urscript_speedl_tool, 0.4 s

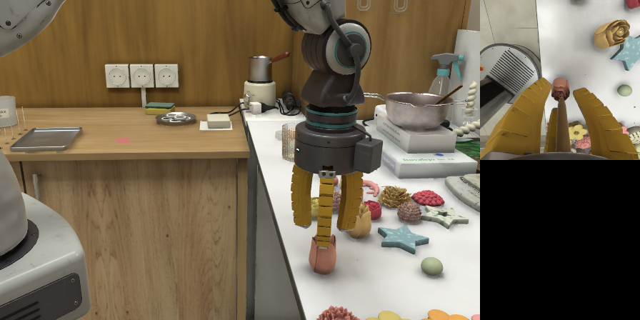R 116 297 559, 1 100 0, 95 -1 32, 45. Camera 360, 0 33 94, 100 -1 0

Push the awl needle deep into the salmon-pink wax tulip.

speedl(in_tool([0.000, 0.000, 0.006, 0.00, 0.00, 0.00]), a=5)
rq_move(145)
